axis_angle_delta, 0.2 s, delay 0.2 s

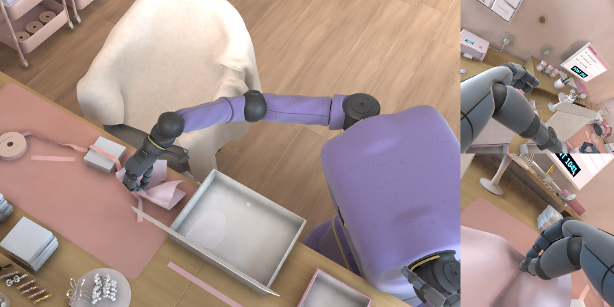R 828 -207 85, 20 11 -97, 86 45 23, 0, tips 25 27 107, 26 42 102, 7 42 102. L 393 308 397, 66 -71 -22, -66 -70 29, 83, tips 17 11 104, 26 -92 107, 7 -92 107. Camera 831 490 1287, -20 -52 -83, -97 24 8

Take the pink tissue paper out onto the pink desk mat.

right position: 2.7 2.3 -2.6; rotation: 0.40 -0.92 -0.02 1.6; gripper: 0.0; thumb: 0.1 0.6 -0.1; index: 0.0 -0.1 0.0; middle: 0.0 -0.1 0.0
left position: 0.0 0.0 0.0
